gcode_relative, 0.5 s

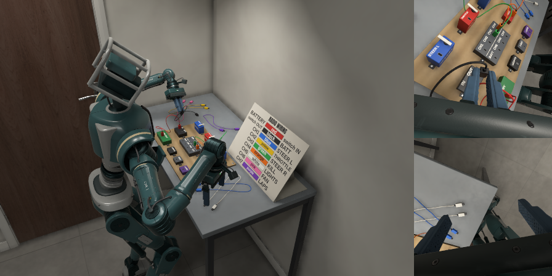R 259 -417 205, -1 1 -100, -81 -58 0, 110. L 410 297 154, 3 -70 -72, -91 -30 26, 13. Base. Camera -169 -1259 1109, 35 74 -57, 90 -43 -1

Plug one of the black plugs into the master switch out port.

T2 G91 G1 X-8.3 Y-24.2 Z-64.8 A-0.5 B-14.0 C-15.3 S0.0
